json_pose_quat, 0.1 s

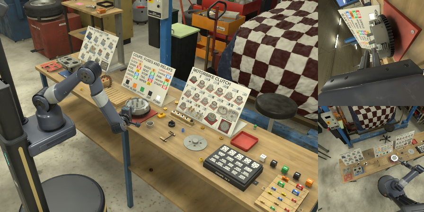R 455 -269 103, 86 50 -8, -7 -4 -100, 10. Base. Camera -509 -1438 1099, 60 59 -55, 70 -72 0
{"arm": {"position": [0.455, -0.269, 0.103], "rotation": [0.587, -0.638, 0.365, -0.339], "gripper": 0.010}, "base": [0.000, 0.000, 0.000]}

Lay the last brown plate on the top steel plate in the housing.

{"arm": {"position": [0.457, -0.239, 0.120], "rotation": [0.542, -0.677, 0.351, -0.353]}}
